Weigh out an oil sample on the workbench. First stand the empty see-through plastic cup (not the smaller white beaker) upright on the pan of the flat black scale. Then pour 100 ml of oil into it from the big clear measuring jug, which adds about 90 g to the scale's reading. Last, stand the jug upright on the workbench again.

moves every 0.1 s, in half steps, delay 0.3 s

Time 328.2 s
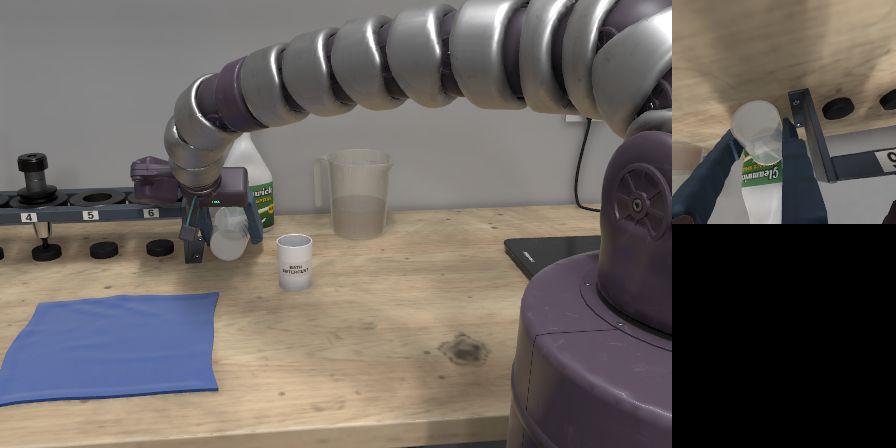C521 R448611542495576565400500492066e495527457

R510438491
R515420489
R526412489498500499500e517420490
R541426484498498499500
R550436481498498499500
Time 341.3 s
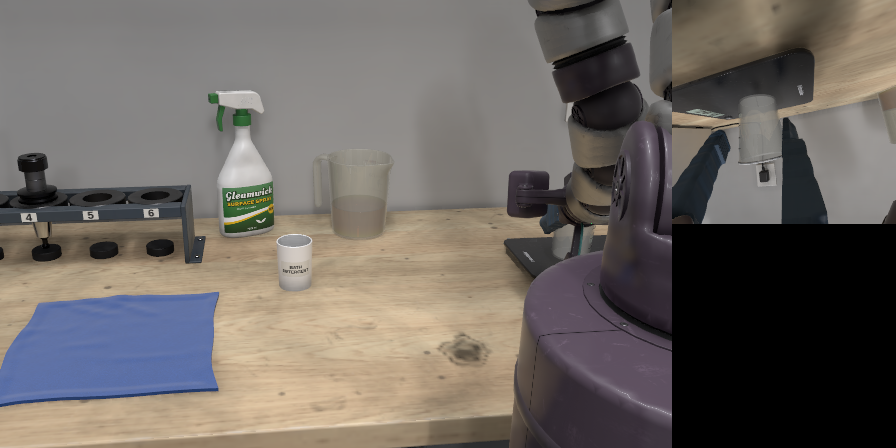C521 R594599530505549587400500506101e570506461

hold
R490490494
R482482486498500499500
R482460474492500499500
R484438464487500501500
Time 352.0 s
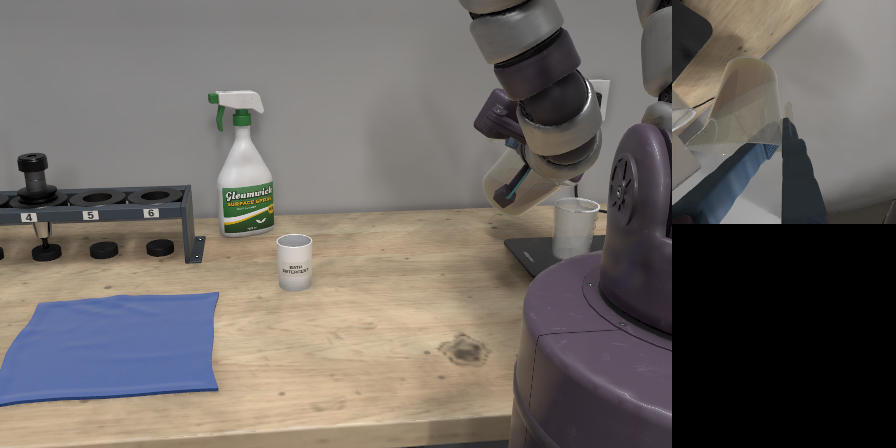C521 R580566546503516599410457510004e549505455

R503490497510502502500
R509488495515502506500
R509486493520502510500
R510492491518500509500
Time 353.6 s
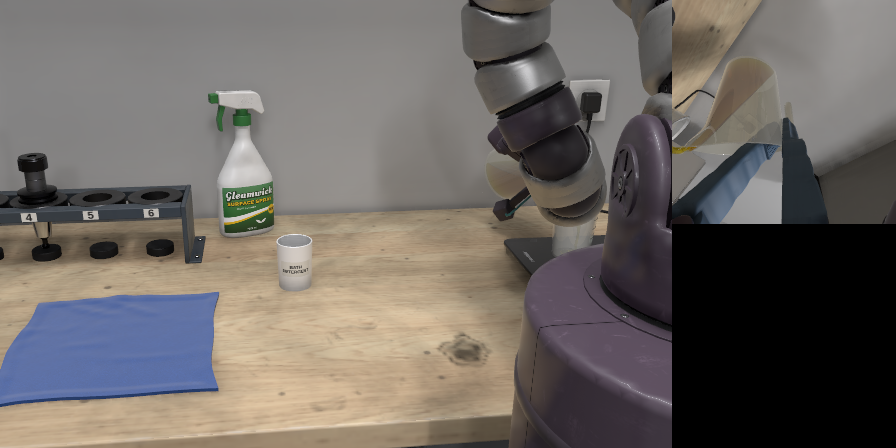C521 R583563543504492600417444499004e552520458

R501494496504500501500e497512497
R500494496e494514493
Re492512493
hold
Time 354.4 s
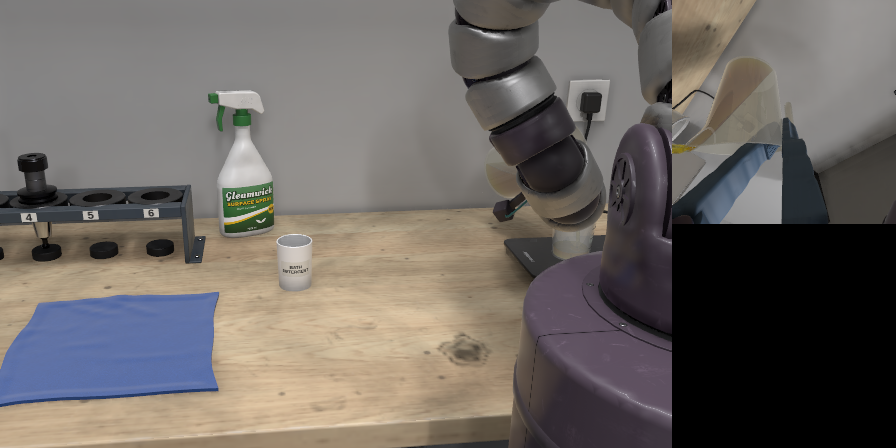C521 R584561543504489599418443497004e549524455

R500494496
hold
hold
R499496497
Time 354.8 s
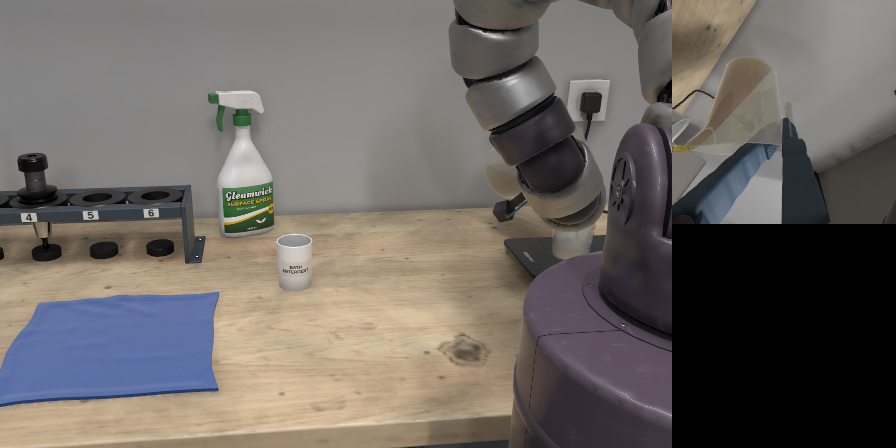C521 R584561543504489599418443497004e549524455

hold
hold
hold
hold
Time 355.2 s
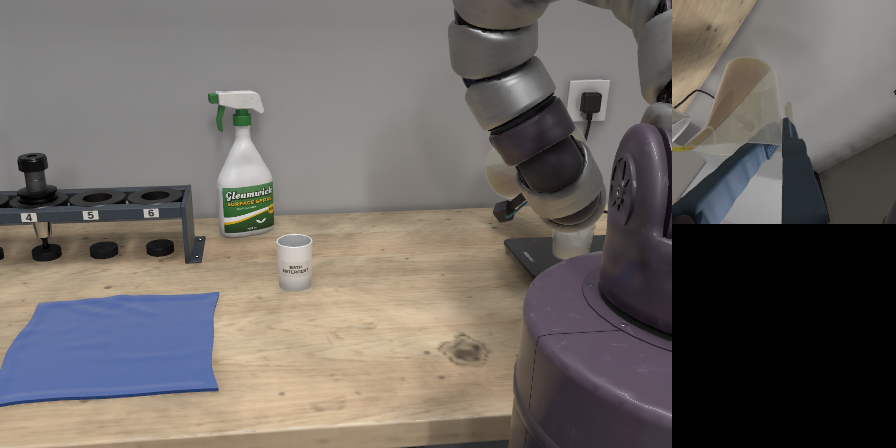C521 R584562542504489599418443497004e549524455

hold
hold
hold
hold
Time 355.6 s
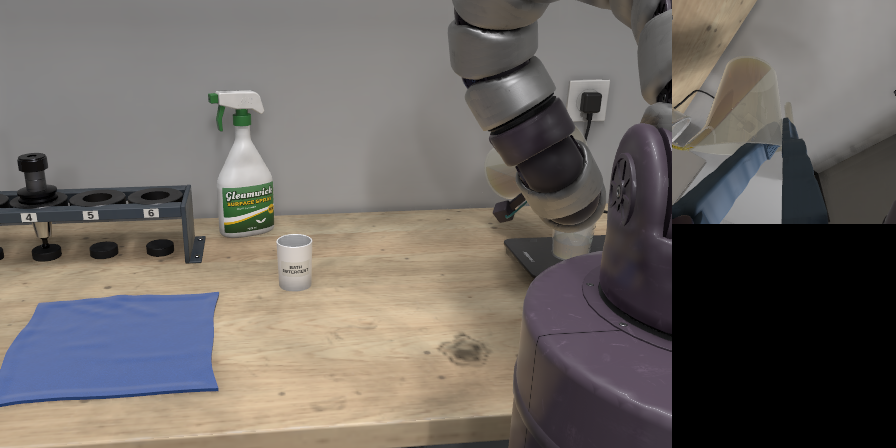C521 R584562542504489599418443497004e549524455

hold
R499494497504500500500
hold
hold
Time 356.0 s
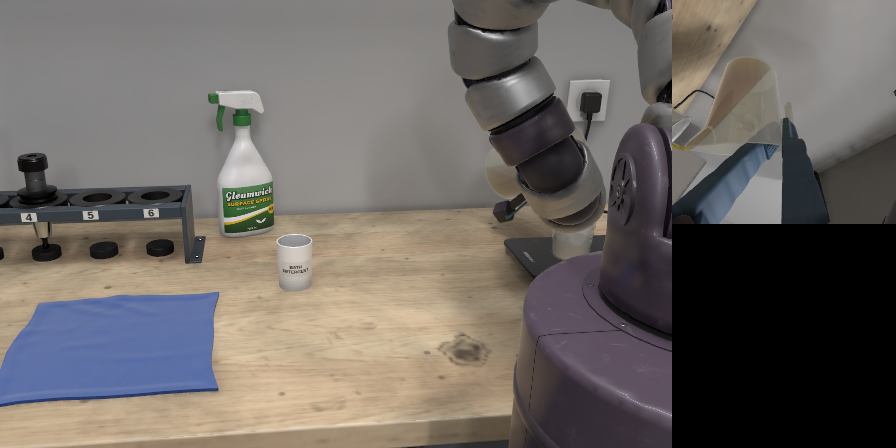C521 R584562542504489599418443497004e549524455

hold
hold
hold
hold
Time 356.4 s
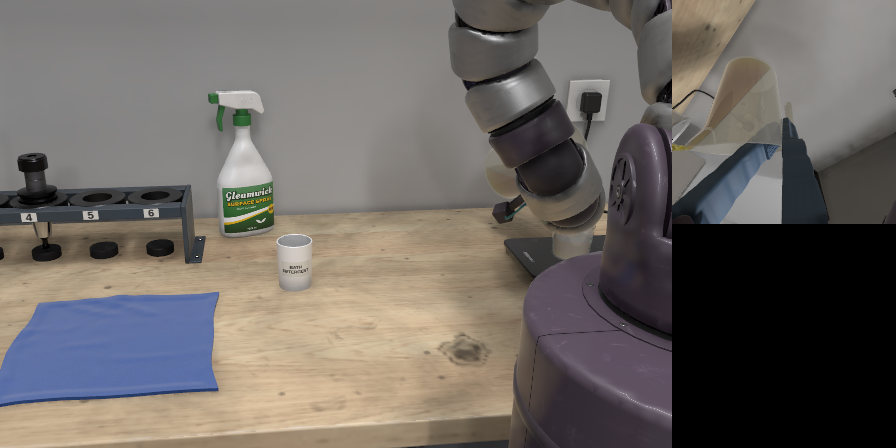C521 R584561542504488599418443496004e549525456

hold
hold
hold
hold
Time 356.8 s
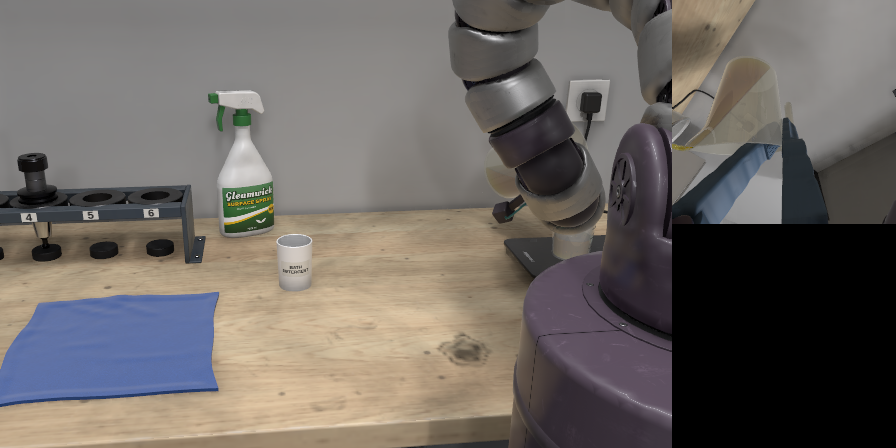C521 R584561542504488599418443496004e549525456

hold
R494498504493498495500e490492487
R489504511487496490500
R486506514480498486500e489460489
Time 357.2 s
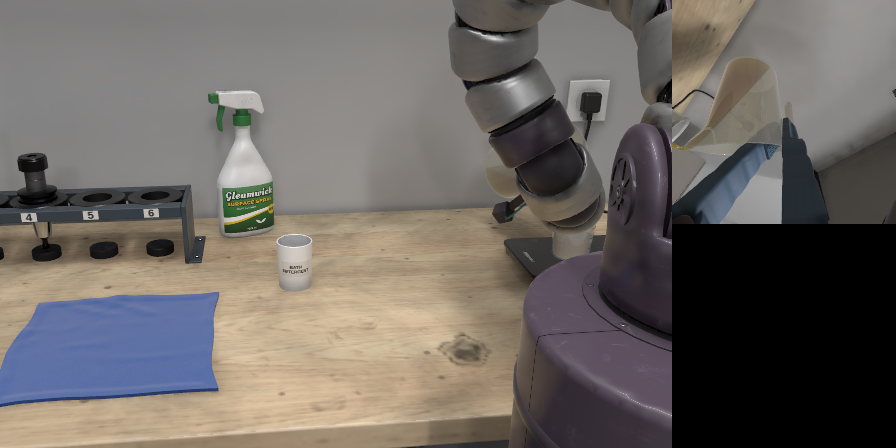C521 R584561542504488599418443496004e549525456

R480508518474496483500e493442495
R470506521475490482500e506432502
R465504518477484482500e517436505
R454502518477482482500
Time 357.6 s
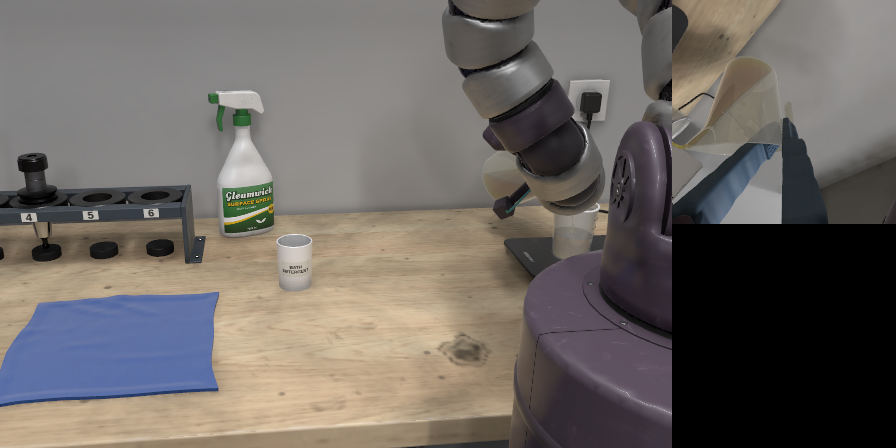C521 R580564546501505600413451504004e546516453

R446502517476482480500
R432506514477482478500
R421506516480482479500
R412510515484484481500
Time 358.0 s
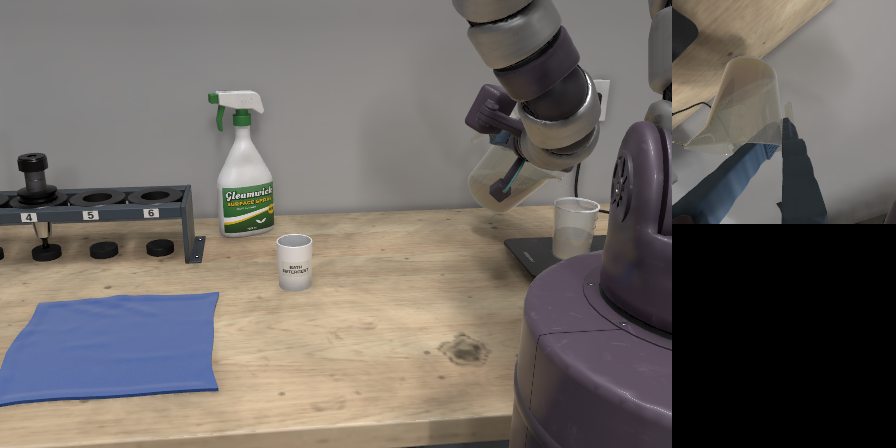C521 R572566551493523597407462503004e547505452

R408510515487484484500
R406510514489486485500
R403508516489486485500
R403508516491484486500
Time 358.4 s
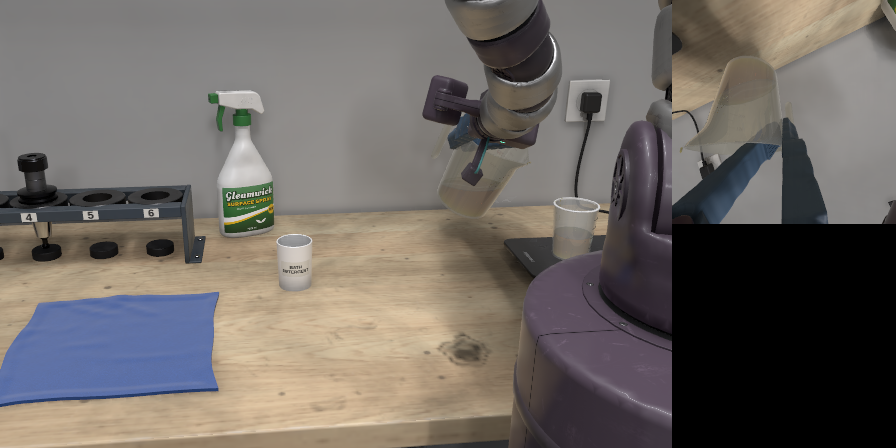C521 R552570556488542590402479497004e539496448

R408508515490484487500e493462545
R411510514488486487500e492470542
R411518512486488481500e491498529
R423504510494488487500
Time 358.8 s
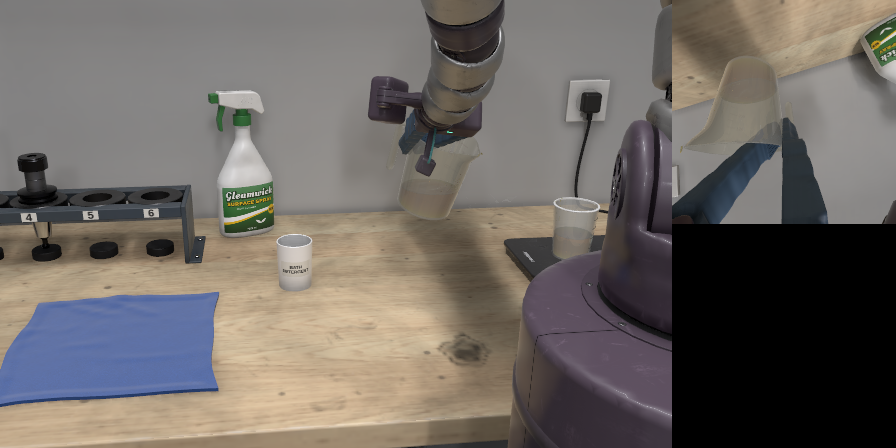C521 R533573560486551585401489490004e535494449

R450500506500488496500e513520511
R467502506499490497500e520510521
R473504504498494495500e506510522
R469500507500494496500e499506523
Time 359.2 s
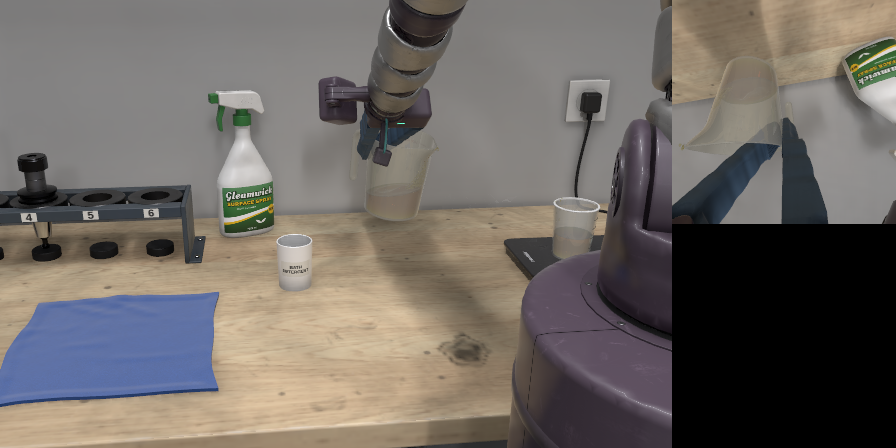C521 R516576562487561578401499485004e533492454

R460510503497494492500e486504529
R443516508494492487500e478512539
R447530505494494487500
R467534502497496492500
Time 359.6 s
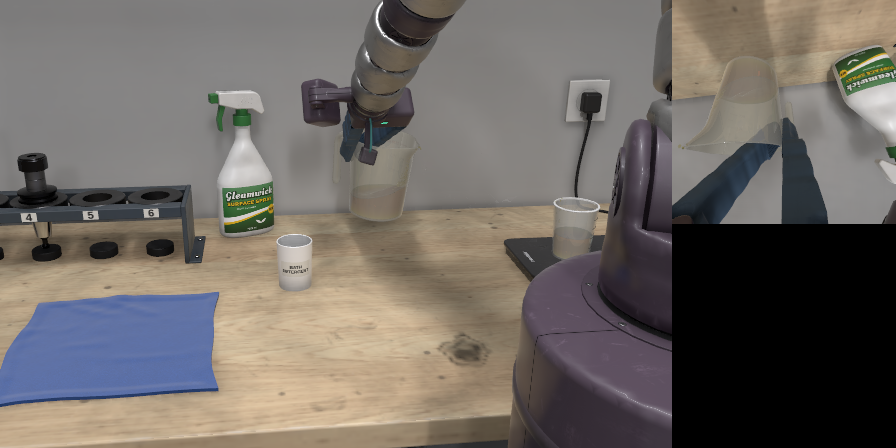C521 R508578564486563576402502480004e534493458

R486530499
R503520499
R507516494e503514510
R504506495
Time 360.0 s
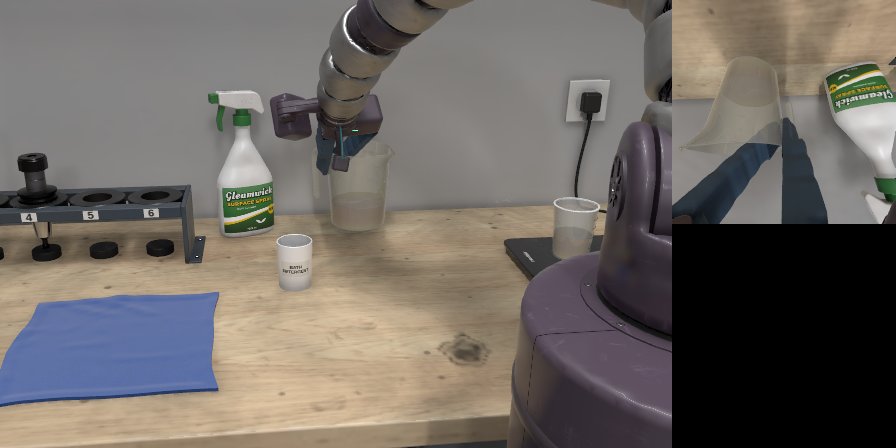C521 R498586566488567573403508477004e532501465

hold
R500496496
hold
R503498499500500500530
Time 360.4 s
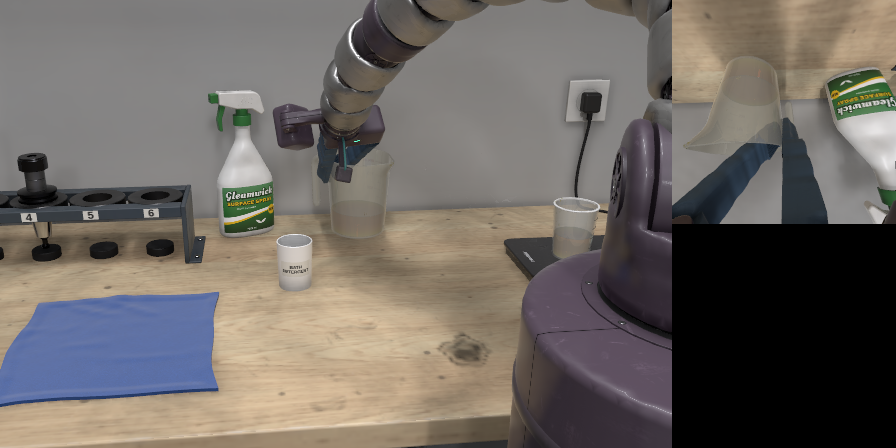C521 R498589566487567573403508476004e532502465

hold
hold
hold
hold
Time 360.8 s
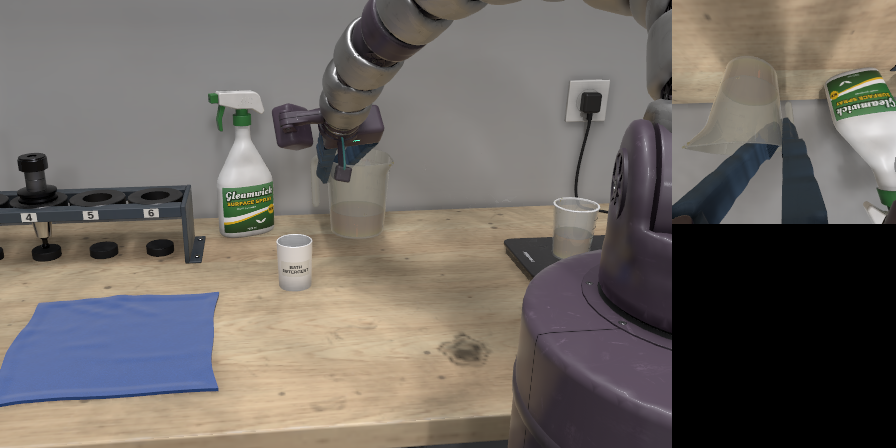C521 R498589565487568572403508476009e532502466

hold
R501490498
R499480497
R496464494499500502500
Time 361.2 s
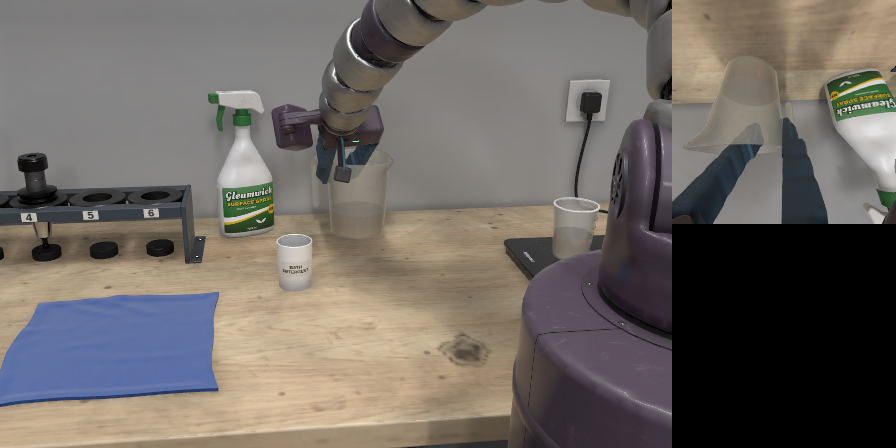C521 R498589565487568573403508476036e532502466

R491440490
R492424476497500501500
R500418451496500500500e466410456
R506420436496502500534
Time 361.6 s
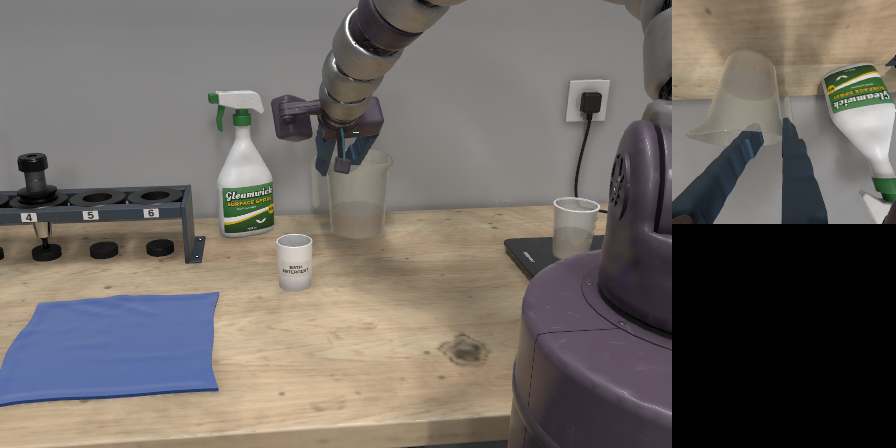C521 R497584565486567573403507475036e530498465

R510432437493502502500
R508444443493502502500
R508460462495504502500
R504476480495502502500
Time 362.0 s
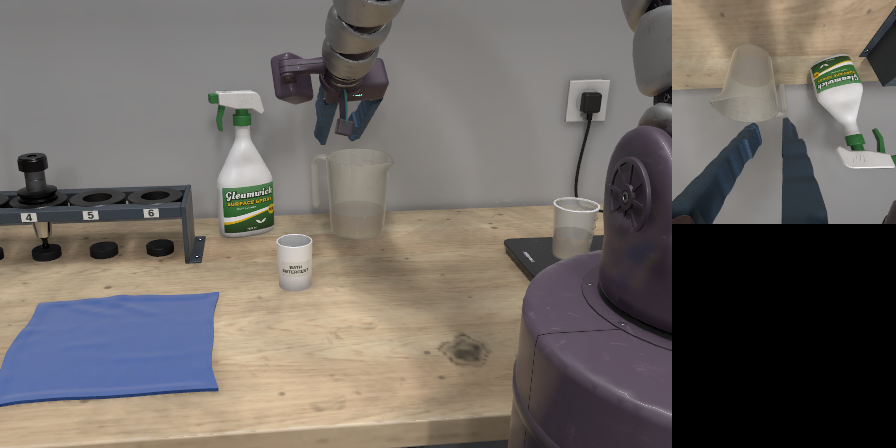C521 R497566554483568572403503474046e523478455

R502490490
hold
hold
hold
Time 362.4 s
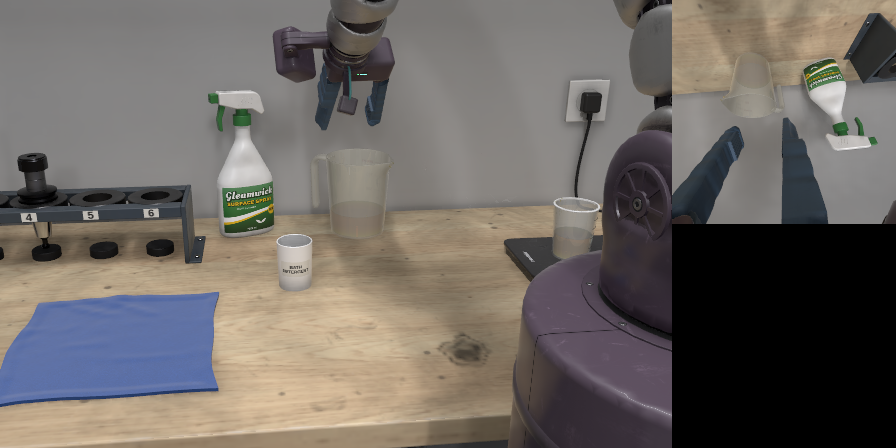C521 R498559547482570570403500475070e525466450

hold
hold
R507496498
R507496498
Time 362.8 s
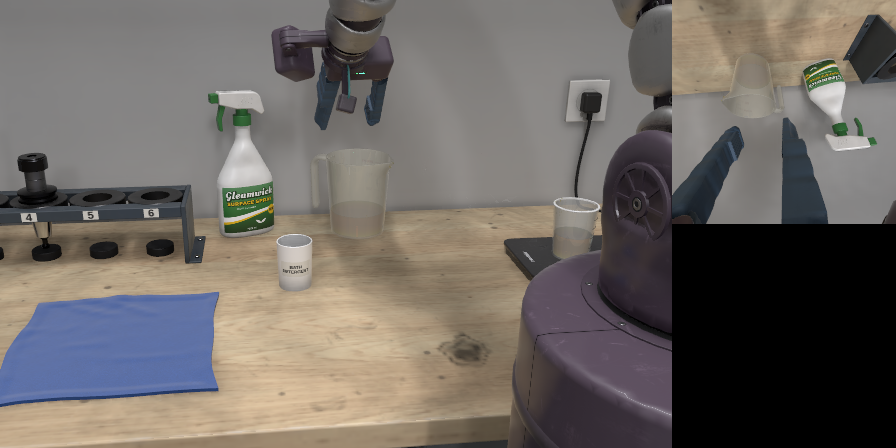C521 R498559547482570569403500475070e525466450

hold
hold
hold
hold
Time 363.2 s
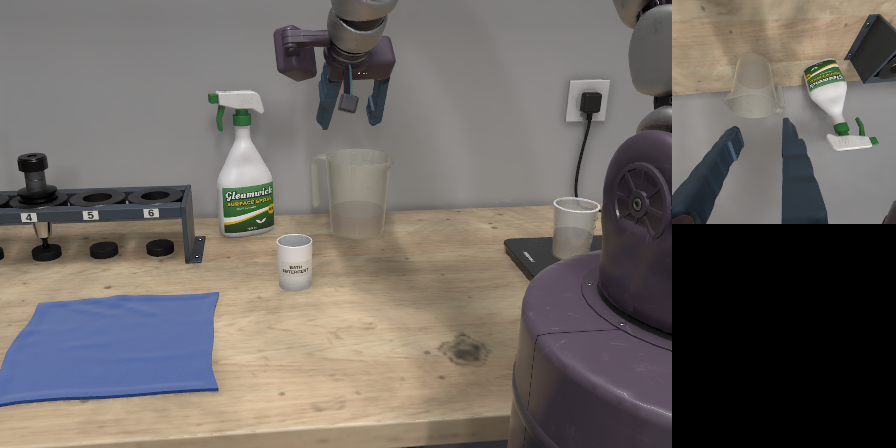C521 R499559547482570569403500475070e525466450

hold
hold
hold
hold
